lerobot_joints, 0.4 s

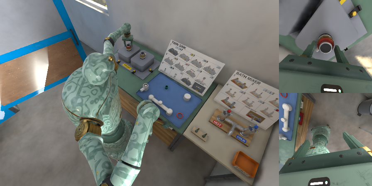R joints 129 48 -88 120 -103 125 -148, 365 -189 381, 0 0 -100, 0 -100 0, 110. L joints 119 112 -104 49 115 -109 -121, 103 810 152, 0 0 -100, -100 7 0, 62. Torso joints 307. Base. Camera 367 -426 1067, -8 56 -83, 100 10 -3
{"right_j1.pos": 129.2, "right_j2.pos": 48.1, "right_j3.pos": -88.5, "right_j4.pos": 120.3, "right_j5.pos": -103.1, "right_j6.pos": 124.7, "right_j7.pos": -148.4, "right_grip.pos": 100, "left_j1.pos": 119.2, "left_j2.pos": 111.6, "left_j3.pos": -103.6, "left_j4.pos": 48.9, "left_j5.pos": 115.4, "left_j6.pos": -108.8, "left_j7.pos": -120.8, "left_grip.pos": 56, "t1.pos": 306.5, "forward.pos": 0.0, "left.pos": 0.0, "turn_left.pos": 0.0}

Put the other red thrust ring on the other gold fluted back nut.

{"right_j1.pos": 129.2, "right_j2.pos": 48.1, "right_j3.pos": -88.5, "right_j4.pos": 120.3, "right_j5.pos": -103.2, "right_j6.pos": 124.7, "right_j7.pos": -148.4, "right_grip.pos": 100, "left_j1.pos": 110.8, "left_j2.pos": 116.3, "left_j3.pos": -94.1, "left_j4.pos": 68.6, "left_j5.pos": 121.5, "left_j6.pos": -116.8, "left_j7.pos": -101.4, "left_grip.pos": 56, "t1.pos": 306.6, "forward.pos": 0.0, "left.pos": 0.0, "turn_left.pos": 0.0}
